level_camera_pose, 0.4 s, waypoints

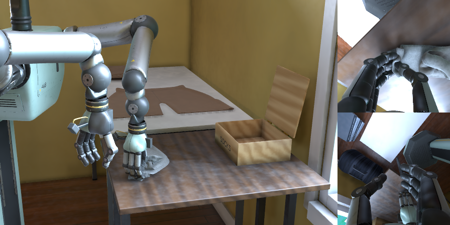R -192 503 1132, -3 100 2, -84 -3 54, 31, tips 0 -25 145, 23 24 147, 0 24 146, -23 24 146. L -103 657 1368, -1 100 -3, 47 3 88, 1, tips 0 11 145, 23 -2 146, 0 -9 148, -23 0 146. Base. Camera 677, 0 31 95, 100 0 0
R452626533497600502416497554031t500500500i500500500m500500500r500500500 L474664592499600497547503588001t500500500i500500500m500500500r500500500 B500500500

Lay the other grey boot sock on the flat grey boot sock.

R452626533497600502416497554032i500501500 L475661593497600492547508588000t500494497m500507497r500501500
